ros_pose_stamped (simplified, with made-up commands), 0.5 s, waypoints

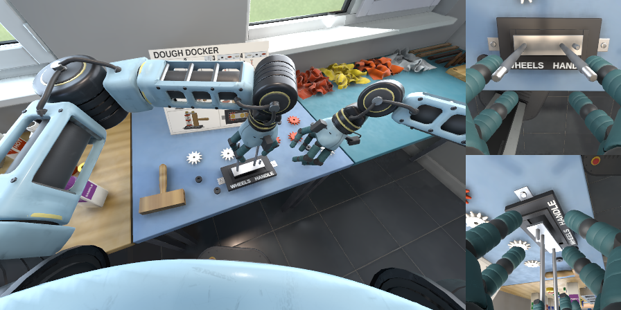R 422 -182 125, 0 42 -91, -100 0 0, 34, tips 19 -25 131, 19 25 131, -19 26 131, -19 -25 131. L 396 -31 164, 16 7 -98, 39 -92 0, 67, tips 19 42 131, 19 -41 131, -19 -32 131, -19 33 131. Base. Camera 125 3 532, 56 4 -83, 6 -100 0
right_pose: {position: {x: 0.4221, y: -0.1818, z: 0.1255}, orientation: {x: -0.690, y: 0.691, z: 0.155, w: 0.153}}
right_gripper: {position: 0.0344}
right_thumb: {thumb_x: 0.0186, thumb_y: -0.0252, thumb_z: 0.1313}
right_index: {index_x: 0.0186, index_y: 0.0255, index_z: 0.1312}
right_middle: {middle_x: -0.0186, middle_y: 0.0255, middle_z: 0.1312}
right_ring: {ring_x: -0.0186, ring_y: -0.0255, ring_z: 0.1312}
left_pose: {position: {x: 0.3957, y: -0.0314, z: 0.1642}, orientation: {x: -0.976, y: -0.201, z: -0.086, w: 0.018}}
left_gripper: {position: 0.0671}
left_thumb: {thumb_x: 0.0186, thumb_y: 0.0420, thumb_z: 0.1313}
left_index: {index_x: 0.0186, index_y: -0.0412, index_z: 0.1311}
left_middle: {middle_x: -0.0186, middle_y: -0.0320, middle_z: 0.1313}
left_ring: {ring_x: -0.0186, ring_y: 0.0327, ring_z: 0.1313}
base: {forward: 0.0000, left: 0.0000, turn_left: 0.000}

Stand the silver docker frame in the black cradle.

right_pose: {position: {x: 0.4220, y: -0.1818, z: 0.1256}, orientation: {x: -0.690, y: 0.691, z: 0.155, w: 0.152}}
right_gripper: {position: 0.0348}
right_thumb: {thumb_x: 0.0186, thumb_y: -0.0252, thumb_z: 0.1316}
right_index: {index_x: 0.0186, index_y: 0.0256, index_z: 0.1315}
right_middle: {middle_x: -0.0186, middle_y: 0.0256, middle_z: 0.1315}
right_ring: {ring_x: -0.0186, ring_y: -0.0256, ring_z: 0.1315}
left_pose: {position: {x: 0.3941, y: -0.0321, z: 0.1575}, orientation: {x: -0.976, y: -0.198, z: -0.088, w: 0.012}}
left_gripper: {position: 0.0523}
left_thumb: {thumb_x: 0.0186, thumb_y: 0.0370, thumb_z: 0.1312}
left_index: {index_x: 0.0186, index_y: -0.0323, index_z: 0.1304}
left_middle: {middle_x: -0.0186, middle_y: -0.0323, middle_z: 0.1312}
left_ring: {ring_x: -0.0186, ring_y: 0.0330, ring_z: 0.1313}
